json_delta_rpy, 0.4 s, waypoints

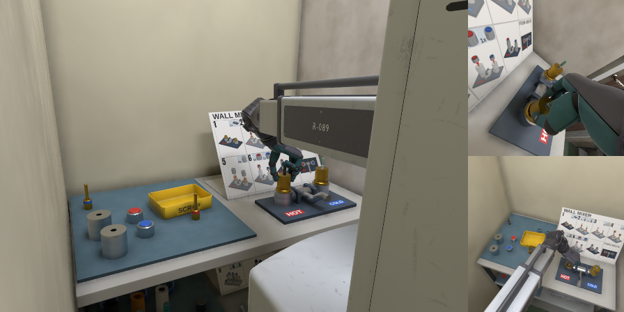R 640 -166 98, 0 1 -100, 2 -100 -1, 29, tips 24 26 121, 21 71 123, 4 69 122, -8 28 65, -17 31 57. Base. Camera -147 353 433, 88 -39 -28, -40 -92 2

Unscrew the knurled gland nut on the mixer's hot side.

{"arm": {"position": {"x": 0.8, "y": 1.8, "z": 0.0}, "rotation": {"roll": -0.5, "pitch": -0.5, "yaw": 46.8}, "grip": 0.15, "thumb": {"thumb_x": -6.0, "thumb_y": 40.1, "thumb_z": -21.1}, "index": {"index_x": -0.8, "index_y": -22.5, "index_z": -6.2}, "middle": {"middle_x": 1.3, "middle_y": -18.0, "middle_z": -7.9}, "ring": {"ring_x": -0.1, "ring_y": 0.1, "ring_z": -1.8}, "little": {"little_x": 1.0, "little_y": 0.2, "little_z": 0.9}}, "base": {"forward": 0.0, "left": 0.3, "turn_left": 0.0}}
